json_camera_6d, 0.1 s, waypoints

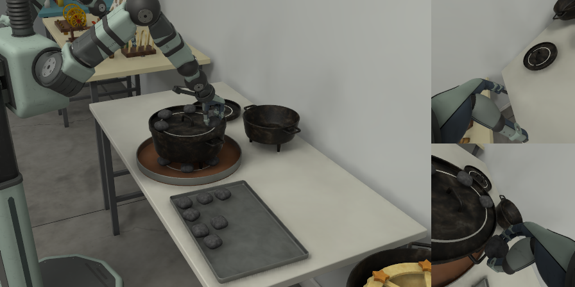R -10 -77 1707, 1 89 46, 61 -37 70, 40, tips 13 14 104, 20 66 105, 5 66 105, -8 36 47. L -383 -407 2133, 0 88 47, -77 30 -56, 81, tips 12 10 103, 20 -88 105, 5 -90 106, -9 -34 55. Base. Camera 1675, 0 -89 -46
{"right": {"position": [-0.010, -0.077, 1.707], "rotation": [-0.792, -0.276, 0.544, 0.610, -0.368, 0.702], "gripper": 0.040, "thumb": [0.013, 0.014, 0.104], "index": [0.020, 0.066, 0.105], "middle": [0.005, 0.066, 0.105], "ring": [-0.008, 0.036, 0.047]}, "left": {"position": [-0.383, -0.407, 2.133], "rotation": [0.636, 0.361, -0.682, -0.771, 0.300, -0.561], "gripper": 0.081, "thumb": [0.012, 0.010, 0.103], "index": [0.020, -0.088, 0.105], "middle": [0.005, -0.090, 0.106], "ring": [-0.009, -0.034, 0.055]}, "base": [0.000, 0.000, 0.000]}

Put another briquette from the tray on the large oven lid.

{"right": {"position": [-0.010, -0.076, 1.781], "rotation": [-0.859, -0.231, 0.457, 0.512, -0.400, 0.760], "gripper": 0.024, "thumb": [0.014, 0.034, 0.100], "index": [0.019, 0.056, 0.104], "middle": [0.005, 0.056, 0.103], "ring": [-0.008, 0.035, 0.048]}, "left": {"position": [-0.383, -0.407, 2.133], "rotation": [0.624, 0.365, -0.691, -0.782, 0.291, -0.551], "gripper": 0.081, "thumb": [0.012, 0.010, 0.103], "index": [0.021, -0.089, 0.105], "middle": [0.005, -0.089, 0.105], "ring": [-0.009, -0.034, 0.055]}, "base": [0.000, 0.000, 0.000]}
